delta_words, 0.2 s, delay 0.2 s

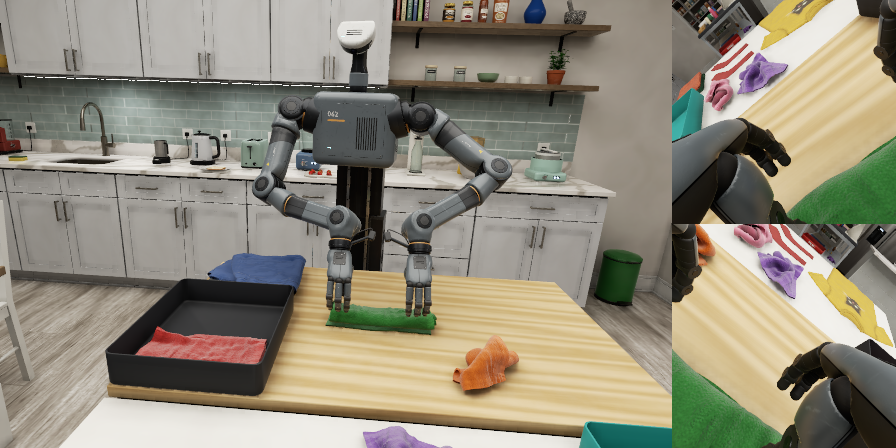R 38 523 1054, 1 99 11, -8 11 -99, 59, tips 16 9 124, 27 85 125, 6 85 125, -16 85 121. L 223 521 1035, 2 99 10, 8 -10 99, 59, tips 16 -9 124, 27 -85 124, 6 -84 124, -16 -85 121. Base. Camera 1388, 1 28 96, 100 -3 0

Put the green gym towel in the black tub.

R right 3 up 4 away 23 tipnear 8 tipleft 1 open 1t500499500i500501500m500501500r500501500 L right 2 up 5 away 21 tipnear 8 tipleft 1 open 1t500501500i500499500m500499500r500499500 B500500500
